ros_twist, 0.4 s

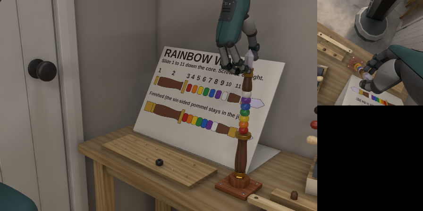R 603 -264 299, 49 -35 -80, -65 46 -60, 23, tips 15 27 124, 24 63 125, 7 66 126. Camera -128 -325 434, 90 32 -31, 33 -94 0

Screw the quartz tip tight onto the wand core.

twist: {linear: {x: 0.008, y: 0.004, z: 0.000}, angular: {x: 0.00, y: 0.01, z: -1.98}}
gripper: {position: 0.006}
thumb: {thumb_x: 0.000, thumb_y: 0.007, thumb_z: -0.002}
index: {index_x: -0.001, index_y: -0.008, index_z: -0.001}
middle: {middle_x: -0.001, middle_y: -0.008, middle_z: -0.001}
